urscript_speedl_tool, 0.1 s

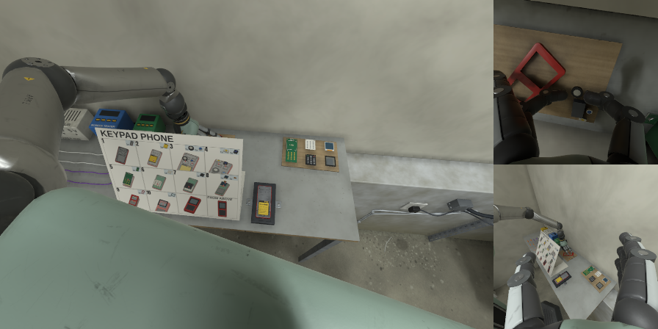R 387 199 167, -71 15 68, 69 -2 72, 126, tips 0 -75 145, 23 74 147, 0 74 147, -23 74 147. L -211 743 524, 12 99 -1, -99 12 4, 22, tips 0 21 129, 23 -102 130, 0 -19 130, -23 -102 130. Base. Head 19 60. Camera 753, 0 87 50, 100 0 0

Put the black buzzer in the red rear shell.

speedl(in_tool([0.000, 0.000, 0.000, 0.00, 0.00, 0.00]), a=5) # right
rq_move(0) # right
set_thumb([0.000, 0.000, 0.000]) # right
set_index([0.000, 0.000, 0.000]) # right
set_middle([0.000, 0.000, 0.000]) # right
set_ring([0.000, 0.000, 0.000]) # right
speedl(in_tool([-0.001, -0.002, 0.007, 0.00, 0.00, 0.00]), a=5) # left
rq_move(211) # left
set_thumb([0.000, 0.000, 0.000]) # left
set_index([0.000, 0.000, 0.000]) # left
set_middle([0.000, 0.000, 0.000]) # left
set_ring([0.000, 0.000, 0.000]) # left
set_base([0.000, 0.000, 0.00])
set_head([0.00, 0.00])
